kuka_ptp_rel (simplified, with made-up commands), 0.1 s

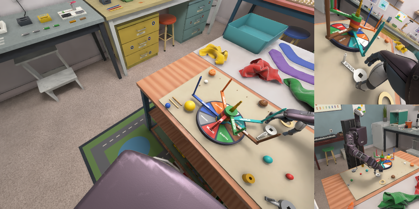R joints 84 43 -103 48 138 -76 -76, 546 -250 52, -22 6 -97, 26 96 0, 56, tips 13 5 104, 20 73 105, 5 74 105, -8 34 56, -18 33 50. Torso joints 564. Base. Camera 107 39 515, 43 32 -85, 59 -80 0

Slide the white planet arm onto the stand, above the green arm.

PTP_REL {A1 -1.00, A2 -0.14, A3 0.26, A4 -0.34, A5 -0.19, A6 0.82, A7 -0.24}
GRIP(49.3)
SET_thumb({thumb_x 0.8, thumb_y 5.6, thumb_z -0.1})
SET_index({index_x 0.0, index_y -5.2, index_z 0.0})
SET_middle({middle_x -0.3, middle_y -5.1, middle_z 0.1})
